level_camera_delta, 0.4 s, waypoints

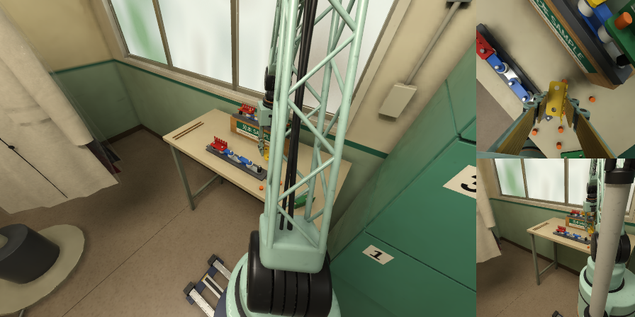R 146 569 678, 1 100 -1, 100 -1 10, 42. Base. Camera 665, 0 68 74, 100 0 0

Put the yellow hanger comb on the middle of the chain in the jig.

R409501514501447502489 B500500500
